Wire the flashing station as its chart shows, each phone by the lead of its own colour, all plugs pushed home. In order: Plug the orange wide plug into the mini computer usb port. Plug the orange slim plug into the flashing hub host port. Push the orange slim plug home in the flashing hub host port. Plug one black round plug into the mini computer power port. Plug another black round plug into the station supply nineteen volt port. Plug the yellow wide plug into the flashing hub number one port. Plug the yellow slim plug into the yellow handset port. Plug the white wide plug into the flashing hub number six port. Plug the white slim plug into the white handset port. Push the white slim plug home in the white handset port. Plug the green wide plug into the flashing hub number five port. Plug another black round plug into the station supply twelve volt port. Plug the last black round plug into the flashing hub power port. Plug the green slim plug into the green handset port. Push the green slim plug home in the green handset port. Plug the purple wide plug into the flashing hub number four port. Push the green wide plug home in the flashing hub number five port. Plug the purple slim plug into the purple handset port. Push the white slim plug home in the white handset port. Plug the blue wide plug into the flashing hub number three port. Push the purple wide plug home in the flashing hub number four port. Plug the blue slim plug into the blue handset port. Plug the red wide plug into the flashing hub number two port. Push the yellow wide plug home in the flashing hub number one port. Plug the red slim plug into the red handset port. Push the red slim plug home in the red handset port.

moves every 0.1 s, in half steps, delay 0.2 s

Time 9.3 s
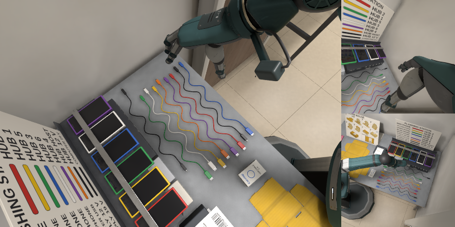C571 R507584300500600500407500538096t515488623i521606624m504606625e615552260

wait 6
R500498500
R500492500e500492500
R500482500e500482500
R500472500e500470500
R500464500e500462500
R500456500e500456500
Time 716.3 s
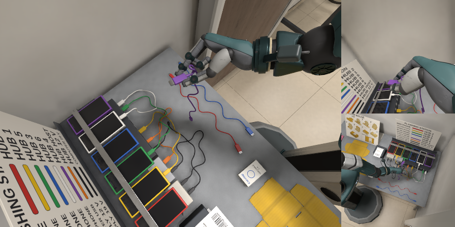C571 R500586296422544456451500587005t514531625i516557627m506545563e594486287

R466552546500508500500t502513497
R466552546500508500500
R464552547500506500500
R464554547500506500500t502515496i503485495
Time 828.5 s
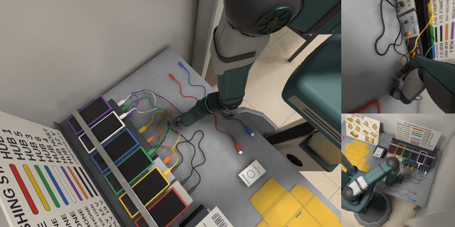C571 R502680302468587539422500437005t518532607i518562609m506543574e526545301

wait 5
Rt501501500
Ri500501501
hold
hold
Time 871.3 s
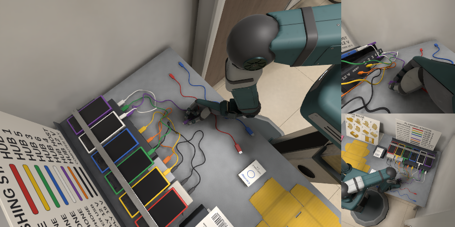C571 R507678298428546448441500581002t519532625i517555624m507544565e534573305

hold
hold
R501506502
R500502500
Rt497510497i500496499m500499502
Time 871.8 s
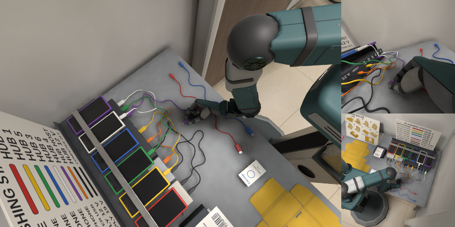C571 R507678298428546448441500581002t519533625i517554624m507545564e534574305

Rt496502498i499504500m500499506
Rt496497499i498509501m499499509
Rt496496500i498509501m499500505
Ri498510501m499500503
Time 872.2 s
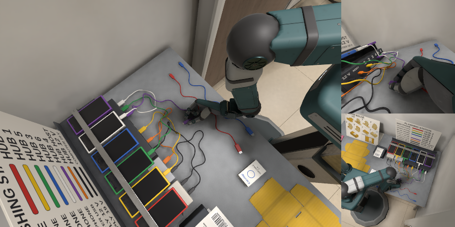C571 R507678297429546447441500580002t519533625i517555625m507544566e533573305

Rt496497500i498511501m500500504
Rt496497500i498511502m500500503
Rt496496500i498511502
Rt495496500i498511502
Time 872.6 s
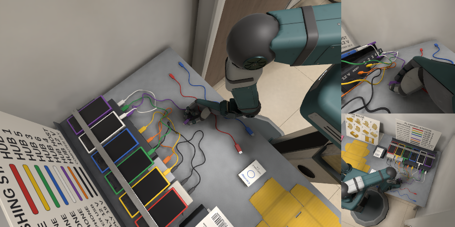C571 R507678298429546447441500581005t517531624i516560624m506544572e533573305

hold
Rt496499500i498508501
Rt499504499i500499500m500500499
R498504501t499509498i500494499m500500497
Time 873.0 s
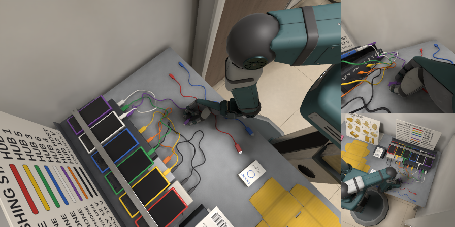C571 R507678298429546447441500581009t516530624i516563624m506544574e533573305

R498498501t500511497i501491498
R498492501m500500497
R501484502502500499500t500503499i501497499m500500497
R504478503504500495500t499498501i499502501m500500497
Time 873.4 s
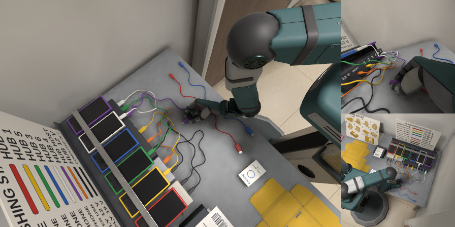C571 R507678298429547447441500581001t516535623i516560624m506544572e533573305

R508472507509498488500m500500497
R511466512516496480500m500500497
R515464515519494476500t500498501m500500499
R514466513519492476500t500495501i500503500m500500503
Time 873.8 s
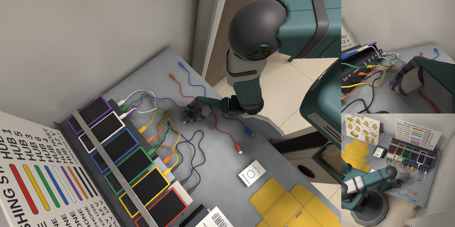C571 R508673299432553449440500580003t515534623i515561625m506544568e533566306

R511478508512494484500
hold
Rm500500502
Rm500500502
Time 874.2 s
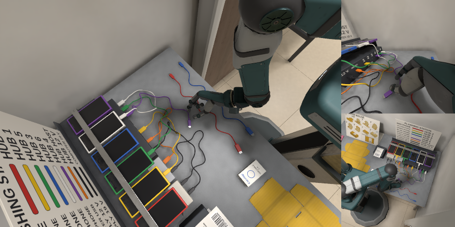C571 R511668301442567453437500577009t515530624i516564625m506544570e533552308

Rm500500502
Rm500500502
Rm500500502
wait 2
R498494496512490489500m500500501
R496488493525480479500
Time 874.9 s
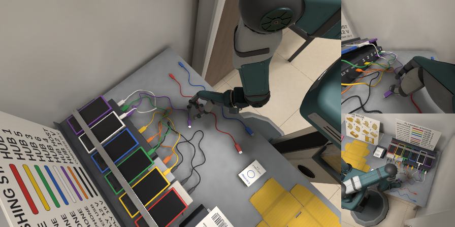C571 R511668301442567453437500577010t515529624i516565625m506544574e533552308

R495484491529474475500
R497484490528474473500
R497484490527472474500
R497486490525472475500
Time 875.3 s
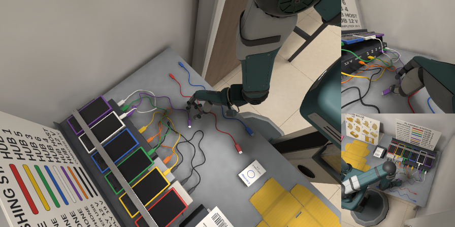C571 R511667300455579457428498570010t515529624i516565625m506544574e535543307

R499492494516482484500
R499496498506492494500
hold
hold
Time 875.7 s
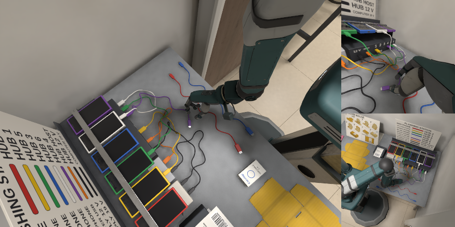C571 R511665299476591465417500555010t515529624i516565625m506544574e538531305

hold
Rt500496501i499506502
Rt500484503i499519503
R500500500t500472501i499528501
Rt500468499i499532497
Rt500472496i501523496
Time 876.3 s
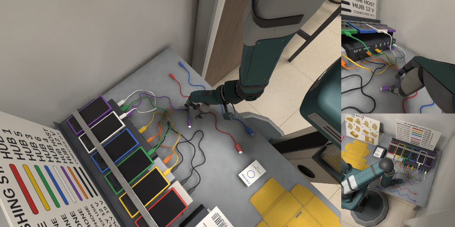C571 R511664299476591465417499555017t515525626i515571627m506544574e538531305

Ri501514497
hold
hold
hold
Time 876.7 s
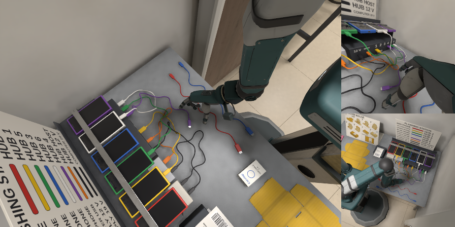C571 R511664299476591465417499555067t515491624i515603624m506544574e538531305

R498454522508496498500t500510501i500495501
R495410544519490497500t500516500i500489501
R483392560529482495500t500516498i500487501
R467406561535476492500t500513492i500486495
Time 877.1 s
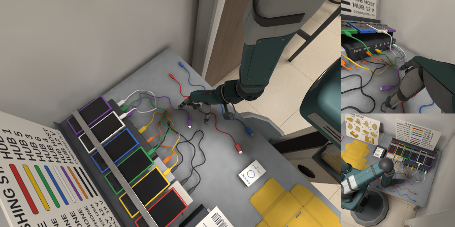C571 R511662300477591466416499555069t515490623i515604624m506544574e540528306

R438436550538466490500t501513484i500487488
R420468537539460492500t501510486i501487483
R415490536541458491500t501511489i501490487
R419498540540458490500t500511495i501490493
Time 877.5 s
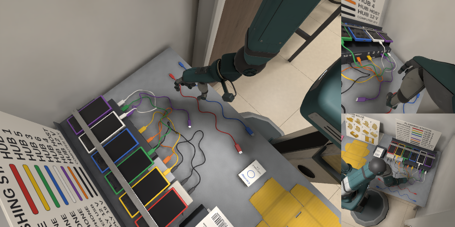C571 R504643312485598485408492539039t516510617i515585621m506544574e552508310

R428498547540458490500t501510498i501490498
R435498552541458491500t500506500i500497500
R437500555541458491500t500500499i500499499m500500499
R440500553538460490500t500498500i501496500m499500500
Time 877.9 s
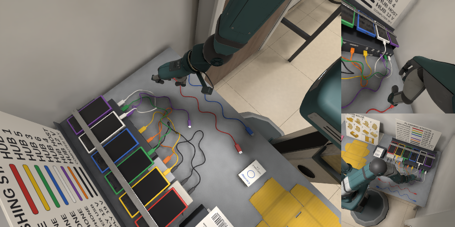C571 R490642320493599507401492511022t516521606i516574608m506544574e551509312

R462500535524474494500t501504500i501495500m499500500
R485498515t500502501m500500501
Rt500503500i500497500
Rt500501500i499500500
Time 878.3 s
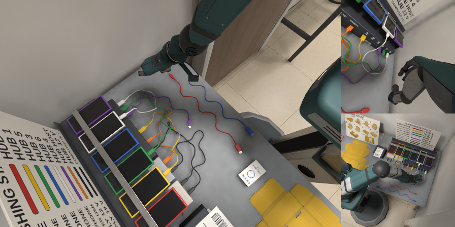C571 R477642332494594533402500480016t517524606i518568607m506544574e549513315

Rt500500499i500498499m500500499
R500500500500500500500t501502500i500499500m500500499 B499500500
R502500499t500501499i500497499 B493500500
Rt500500501i500500501 B481500500
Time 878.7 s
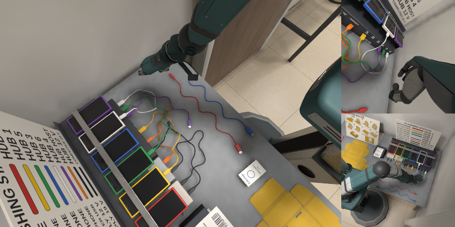C571 R477642332494594533402500480012t517527606i517566608m506544575e549513315

Rt500502500i500498500 B468500500
Rt500500501i500501501m500500501 B456500501
B446500501
Ri500501500 B438500500
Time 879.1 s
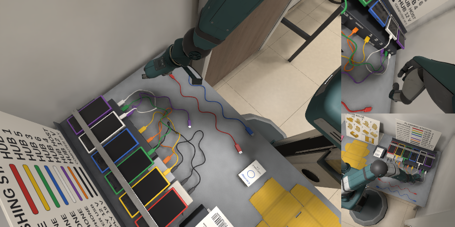C571 R480642329494594533402501480011t517528606i518564608m506543574e553513309

B434500500
B432500501
B433500501
B436500500
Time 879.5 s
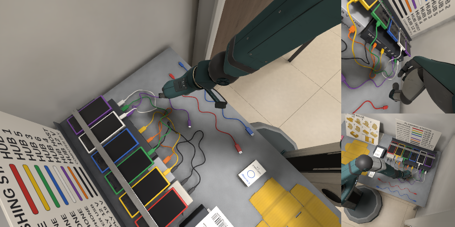C571 R497642308494594533402501480010t517529607i518565608m506543574e569513291

B442500500
B451500500
B461500500
B475500500
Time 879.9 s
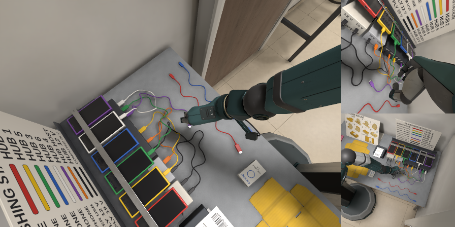C571 R514642288493594534402500480010t517529607i518565608m506543574e585513271

B488500501
hold
hold
hold
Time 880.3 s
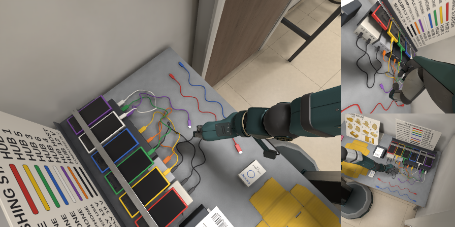C571 R521642279493594534402500480010t517529607i518565608m506543574e593513262

hold
hold
hold
R482538526500504500500
